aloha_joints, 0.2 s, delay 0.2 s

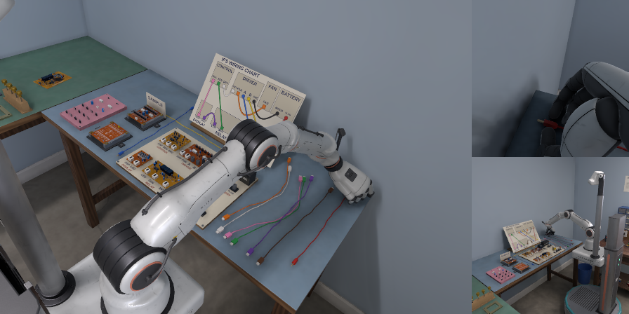R joints 7 61 61 -70 48 120, 891 -222 818, 47 0 -88, -1 -100 0, 6, tips 24 47 154, 25 87 156, 9 61 105, -14 57 94, -30 55 85. Torso joints 502. Base. Camera -134 -354 1719, 62 42 -66, 63 -77 11
[0.126, 1.072, 1.066, -1.219, 0.833, 2.099, 0.05, 0.024, 0.047, 0.154, 0.025, 0.087, 0.156, 0.009, 0.061, 0.105, -0.014, 0.057, 0.094, -0.030, 0.055, 0.085, 0.502, 0.000, 0.000, 0.000]

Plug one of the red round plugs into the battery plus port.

[0.125, 1.076, 1.064, -1.220, 0.834, 2.100, 0.00, 0.024, 0.051, 0.154, 0.026, 0.080, 0.156, 0.009, 0.062, 0.105, -0.014, 0.057, 0.093, -0.030, 0.055, 0.085, 0.502, 0.000, 0.000, 0.000]
